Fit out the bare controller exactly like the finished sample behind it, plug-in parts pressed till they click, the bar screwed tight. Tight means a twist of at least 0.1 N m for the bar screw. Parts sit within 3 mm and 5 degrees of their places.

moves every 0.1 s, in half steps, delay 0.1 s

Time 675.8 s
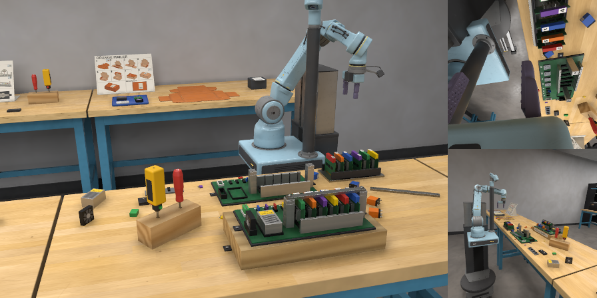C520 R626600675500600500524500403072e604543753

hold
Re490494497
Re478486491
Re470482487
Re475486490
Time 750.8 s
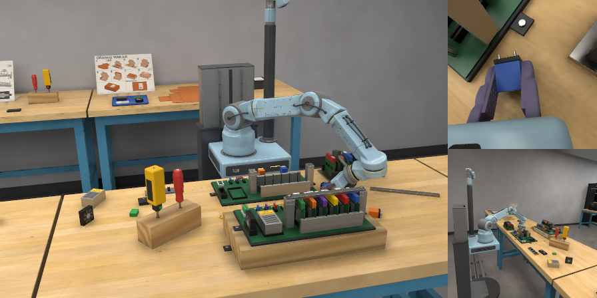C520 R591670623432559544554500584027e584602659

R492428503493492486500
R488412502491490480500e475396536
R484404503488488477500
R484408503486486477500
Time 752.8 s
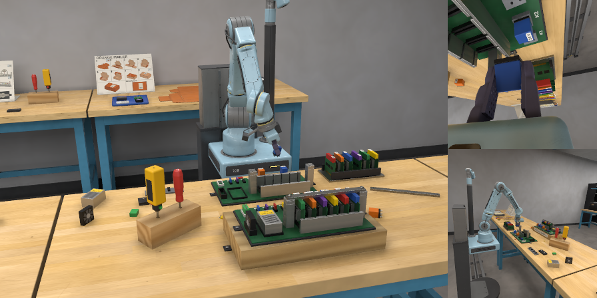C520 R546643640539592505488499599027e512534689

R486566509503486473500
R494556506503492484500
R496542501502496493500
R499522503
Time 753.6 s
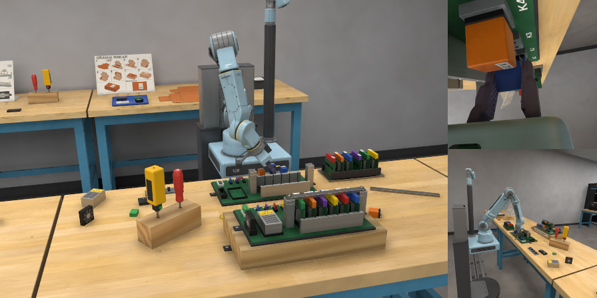C520 R543660642557581514477500597027e498546669

R503504503
R503506501e504504494
R500506500e502504495
R500508500e500506494
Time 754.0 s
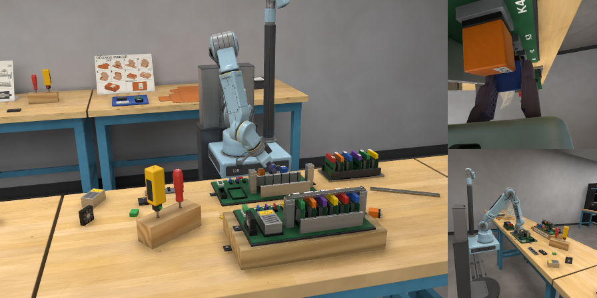C520 R543661643557581514477500597027e498547668

R500508500e499506492
R500506500e499506492
R500506500e498504494
R500508500e498506494
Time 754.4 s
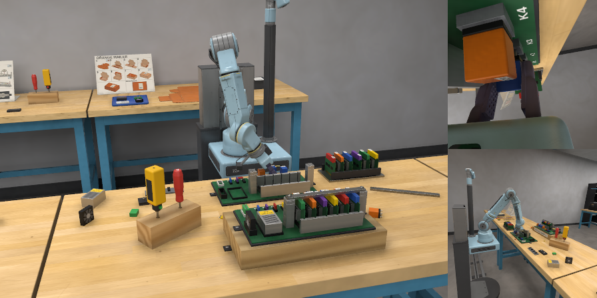C520 R544662643557581514477500597027e498548667

R500510500e497508492
R500510500e499508492
R500512500
R500514500
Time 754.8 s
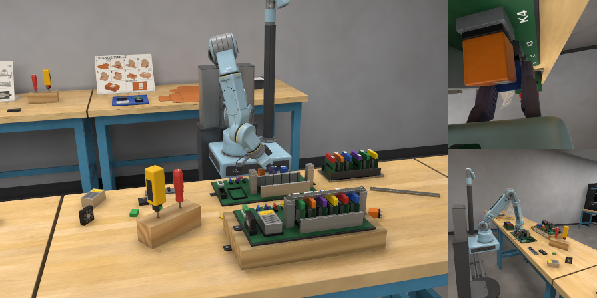C520 R543663643557581513477500597027e497548666

R500516500
R500518500
R500518500
hold
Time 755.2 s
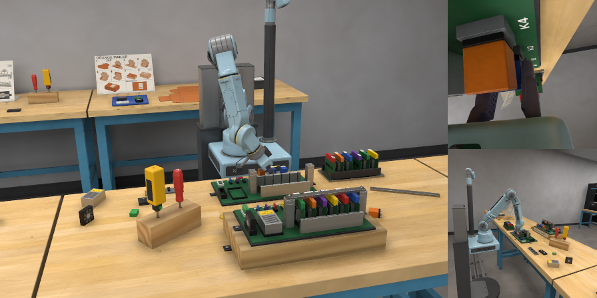C520 R543665643557581513477500597027e497549665

hold
R500506500
R500500500
hold
hold
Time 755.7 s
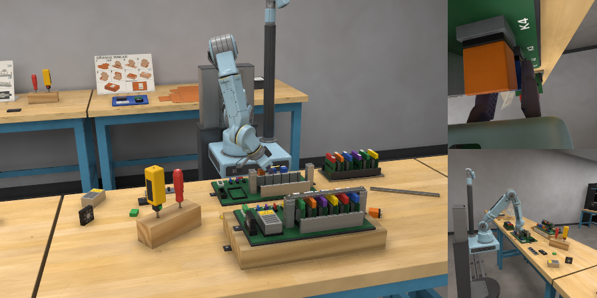C520 R544665643557581513477500597027e497549665

R500500500502498499513
hold
hold
hold
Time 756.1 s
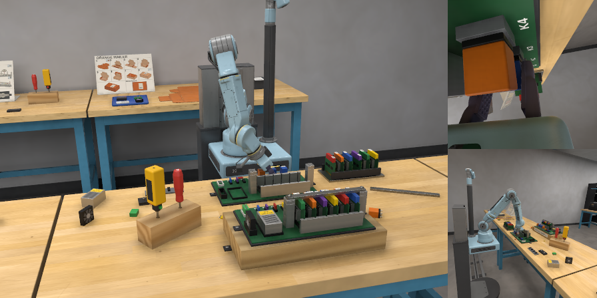C520 R544664643557581514477499597039e497549665

R500500500
R499496503
R496490506
R493480505
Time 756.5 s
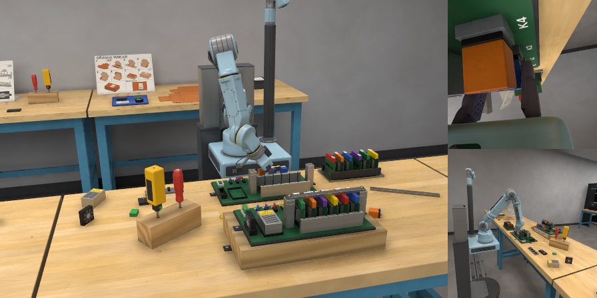C520 R543664643557581514477499597040e497549665

R491472499
R488464496
R486460496499502503500
R484470497498514511500
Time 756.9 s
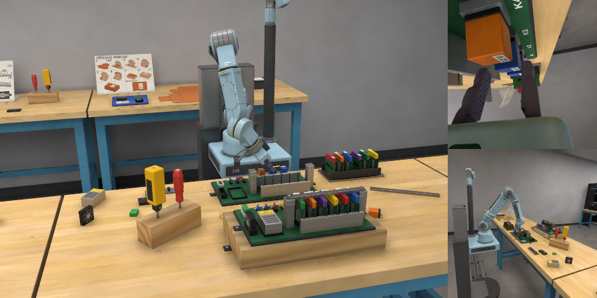C520 R541658643557581514477500597040e498545671

R482482496496528520491
R479488495497538529500
R477490495499544534500
R475492496502544535500
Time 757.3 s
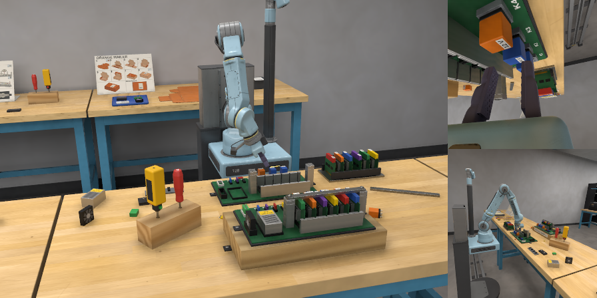C520 R537653642547588503495500600031e504538681

R475496496503542533500
R476500498507540532500
R477500500511540532500
R474500498514542533500
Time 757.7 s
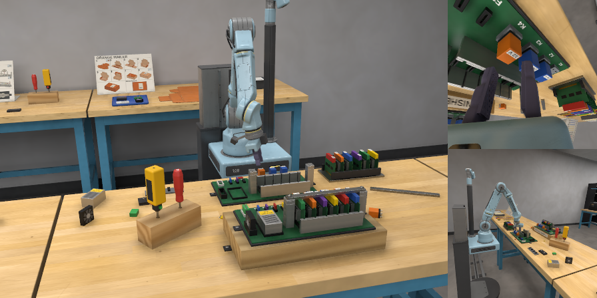C520 R531652641520598494531499595031e515535689

R475502500514544533500
R473502501518548534500
R473500503524548532500
R473500503525546529500
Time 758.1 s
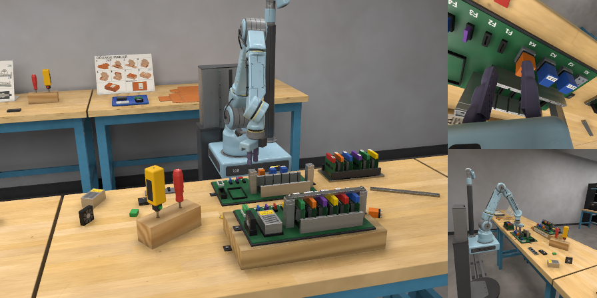C520 R526652642496600504562499579031e526536689

R474502505527546529500
R477508506530548526500e546536450
R479516505533548520500
R481524507531542517500
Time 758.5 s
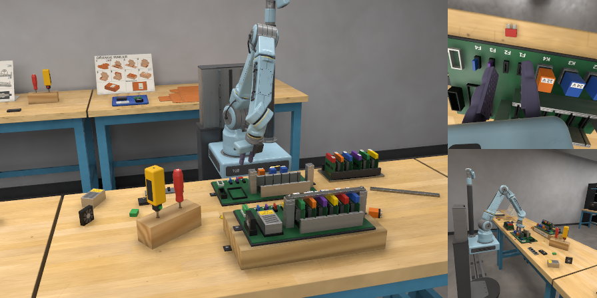C520 R520653643483594529586500551031e536541681

R483532506528538514500
R489534504522530509500
R492528501517522505500
R494518502511514502500
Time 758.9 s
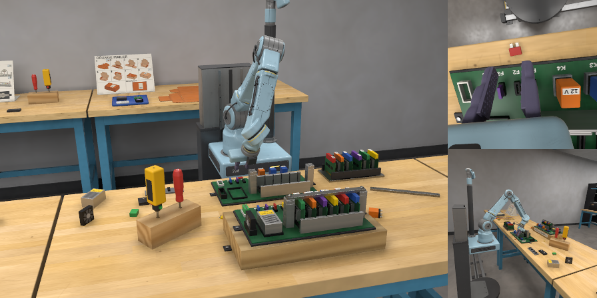C520 R517659644485586549596500529031e540551667

hold
hold
R500500500500500500500
hold
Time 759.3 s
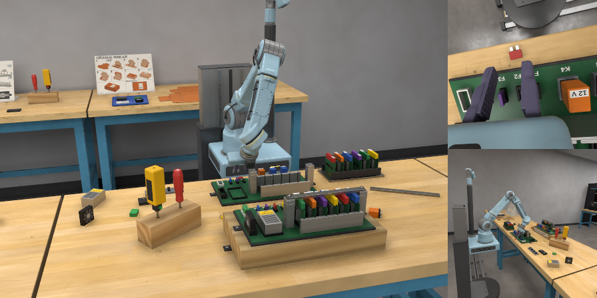C520 R517661644487583554597500523031e540555663

R499506503500498500500
R498516511500490500500
R498526518500488500500
R496532520
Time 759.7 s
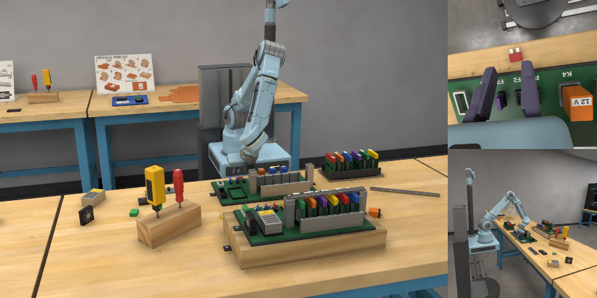C520 R516664645485583554596500527031e541555662

R494530519
R495526517
R497518510
R495510504
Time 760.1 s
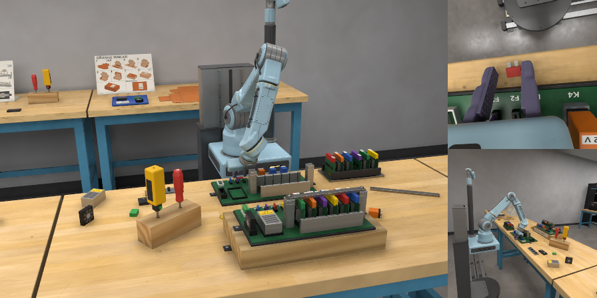C520 R515670649484583554596500528031e542558660

R496504499
R497502499
R499502498500500500469
hold
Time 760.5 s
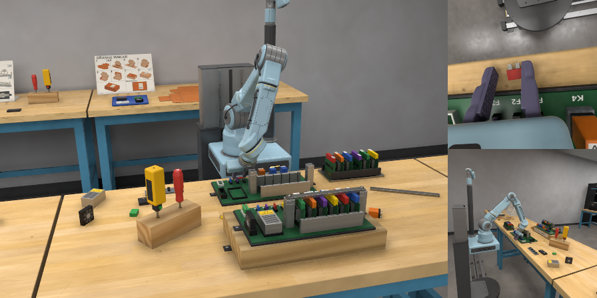C520 R515671649484583554596500528031e542558659

hold
hold
hold
hold
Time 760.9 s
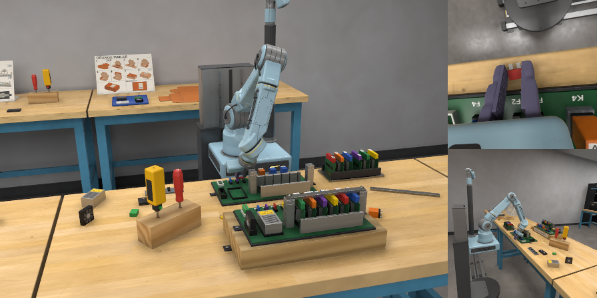C520 R515671649484583554596500528018e542559659

hold
hold
R487486500498494501500
R473472501498486501500
R446470502500472500500
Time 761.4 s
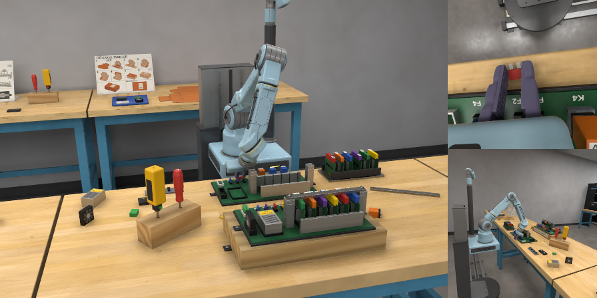C520 R514670649483583553595500530018e541558660

R422476500501460502500
R404484493501452502500e482490504
R399490482500446500500e480496496
R396496469500444500500
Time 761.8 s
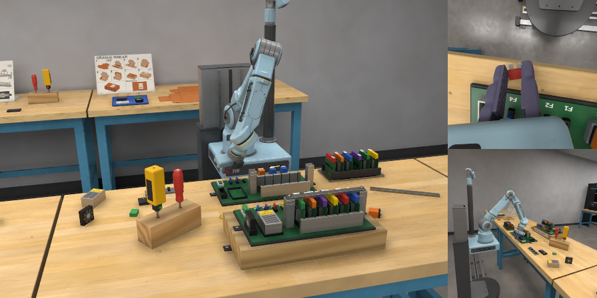C520 R498664649469583547584500555018e537554663

R399498455501444502500
R411500438501446502500
R419500427500450500500
R425502418500452500500
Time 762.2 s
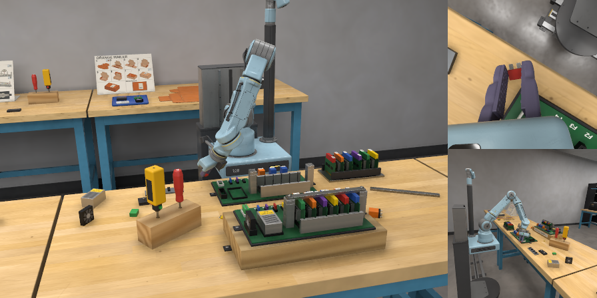C520 R479664641455583533559500581018e531555659

R434504413498454501500
R441508408498458501500
R446512413498462501500
R453516421500466500500
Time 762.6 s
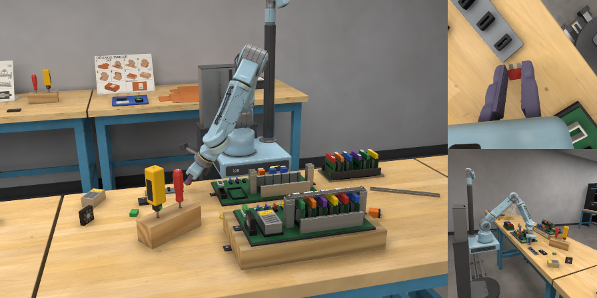C520 R462665621446583514524500597018e523559653

R465520436500472500500
R480522460498484501500
R491522480498492501500
R497516492
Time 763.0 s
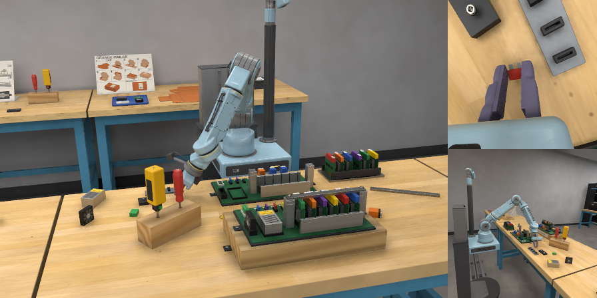C520 R454669607444583503505500600018e517565647

R499506498500500500513
hold
hold
hold
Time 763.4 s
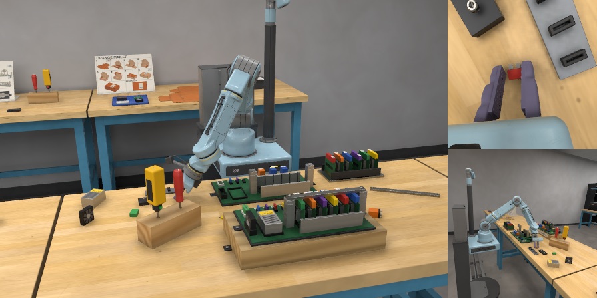C520 R454671607444583502503500600026e517566646

hold
hold
R501496504
R503492508501500502500
R508490506500500513500
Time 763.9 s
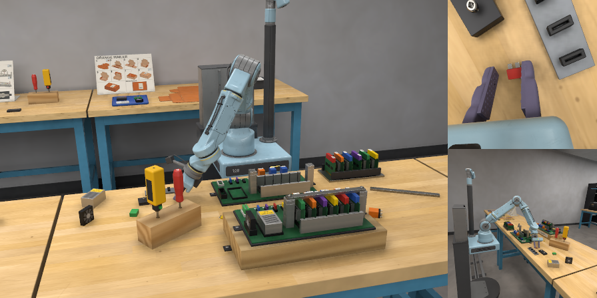C520 R454670607444583502504500600031e517566646

R515490499500500525500
R520488497502500535500
R521484499501500540500e621562488
R518486498500500532500e602556494
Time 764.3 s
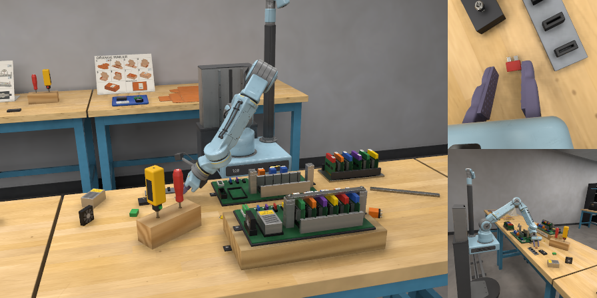C520 R457668607429570503504500600031e531571645

R514490497502498523500e569542497
R506494500500500513500
hold
R500500500501500502500
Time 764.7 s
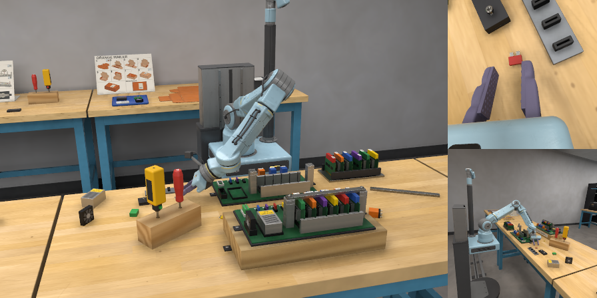C520 R460666607419559502504501600031e547580644

hold
R498502501
R490512501
R479522501500502500500
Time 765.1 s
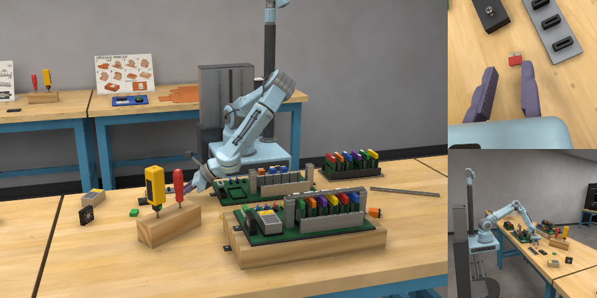C520 R459666607419559502503500600031e547581644

R477524502
R483518500
R490510497
R496506495
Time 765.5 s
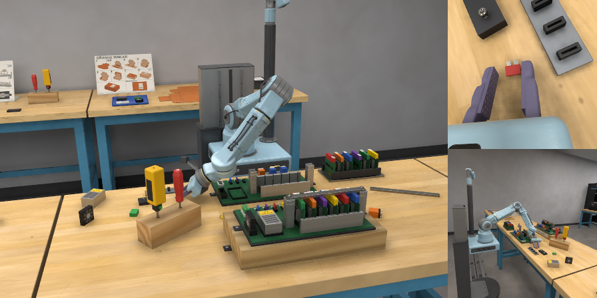C520 R455671607419559503504500600031e545585641

hold
hold
hold
R499502496499498498469
hold
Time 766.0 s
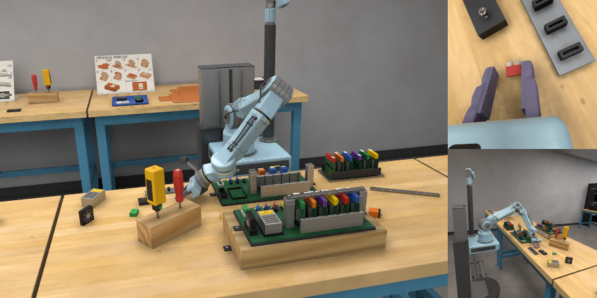C520 R455671607419559503504500600031e545585640

R499502496500500500500
hold
hold
hold
